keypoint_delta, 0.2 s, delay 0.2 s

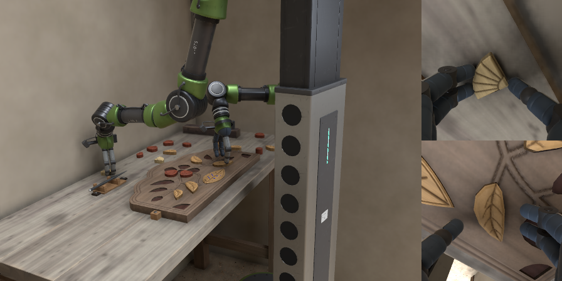R 29 509 1462, -1 100 1, -29 -1 96, 62, tips 0 -40 145, 12 39 147, -12 39 146. L -408 551 1476, 0 100 0, -39 0 92, 35, tips 0 27 145, 12 -26 146, -12 -26 146. Base. Camera 560, -1 29 96, 100 3 0

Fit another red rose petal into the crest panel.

R515469593469500492533501507t500498500i500502500m500503500 L500485500506499486494499515t500493498i500506499m500507499 B500500500
